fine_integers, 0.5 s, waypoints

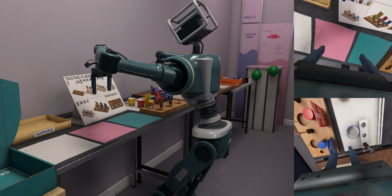R 461 -407 1009, -1 1 -100, 100 -7 -1, 34. L 452 268 1044, 0 0 -100, 0 -100 0, 110. Base. Camera -446 1303 1263, 50 -84 -19, -86 -51 0
46067,-40698,100866,-22877,-21363,66,3375,45152,26815,104370,-31413,-2,-6,11000,0,0,0

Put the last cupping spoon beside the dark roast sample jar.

56483,-47279,99516,-22847,-21533,-34,3375,45159,26824,104355,-31417,-1,7,11000,-16,6,2
